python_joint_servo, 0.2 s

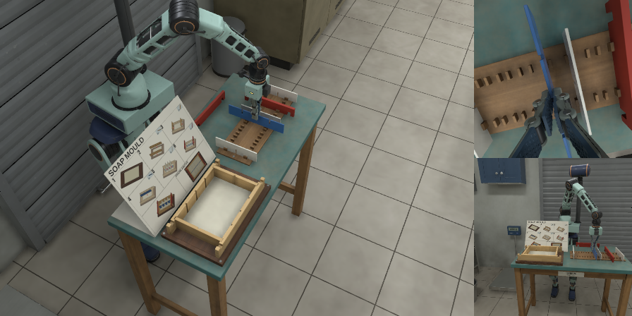R joints -17 41 31 105 -29 43 54, 400 314 79, -1 0 -100, -14 99 0, 4. Torso joints 388. Base. Camera 1171 -824 1395, -40 52 -76, 80 60 -1
arm.servo_j([-0.290, 0.709, 0.534, 1.832, -0.499, 0.745, 0.951])
arm.gripper.move(0.004)
torso.move(0.388)
base.move(0.000, 0.000, 0.000)

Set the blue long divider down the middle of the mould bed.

arm.servo_j([-0.209, 0.618, 0.563, 1.855, -0.435, 0.800, 0.906])
arm.gripper.move(0.000)
